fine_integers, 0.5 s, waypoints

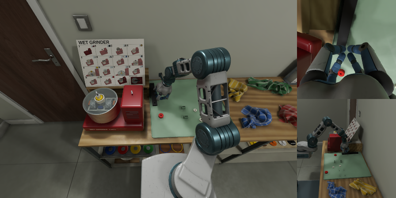R 593 81 62, 10 23 -97, -44 -86 -25, 13, tips 0 -15 158, 17 0 157, 0 17 157, -17 0 157. Base. Camera 14 162 776, 62 0 -79, -1 -100 0
59286,8083,6240,-28154,6732,-729,1319,0,-1542,15753,1694,0,15728,0,1676,15743,-1707,0,15723,0,0,0

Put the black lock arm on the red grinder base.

59230,15495,5521,-28042,6460,-636,1308,0,-1563,15800,1596,0,15765,0,1654,15778,-1607,0,15760,-4,7,2
